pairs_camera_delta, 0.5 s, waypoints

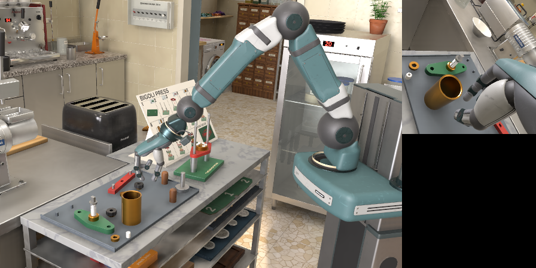R -155 125 1220, -5 94 33, -100 -4 -4, 9, tips 15 30 124, 15 63 125, 7 44 74. Base. Camera 670, 6 -94 -33

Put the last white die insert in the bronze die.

position x=-39 y=+76 z=-81 rotation rx=+0.2 ry=-8.9 rz=-3.0 grip=+1 thumb thumb_x=+0 thumb_y=+0 thumb_z=+0 index index_x=+0 index_y=+0 index_z=+0 middle middle_x=+0 middle_y=+0 middle_z=+0 | base forward=+0 left=+0 turn_left=+0.0
